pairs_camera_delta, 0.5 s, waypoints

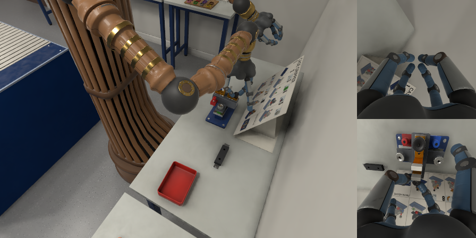R 275 -121 978, 5 74 67, 95 -23 19, 19, tips 0 -19 177, 116 0 177, 0 19 177, -116 0 177. L 532 -438 1135, 79 44 42, 32 -89 34, 19, tips 0 19 179, 20 0 179, 0 -19 179, -19 0 179. Base. Camera 845, 0 -63 -78

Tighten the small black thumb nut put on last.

R: position x=+0 y=+0 z=+0 rotation rx=+4.0 ry=-30.9 rz=-33.4 grip=+4 thumb thumb_x=+0 thumb_y=-1 thumb_z=+0 index index_x=+0 index_y=+0 index_z=+0 middle middle_x=+0 middle_y=+1 middle_z=+0 ring ring_x=+0 ring_y=+0 ring_z=+0 | L: position x=+0 y=+0 z=+0 thumb thumb_x=+0 thumb_y=+1 thumb_z=+0 index index_x=+0 index_y=+1 index_z=+0 middle middle_x=+0 middle_y=+0 middle_z=+0 ring ring_x=+0 ring_y=+0 ring_z=+0 | base forward=+0 left=+0 turn_left=+0.0
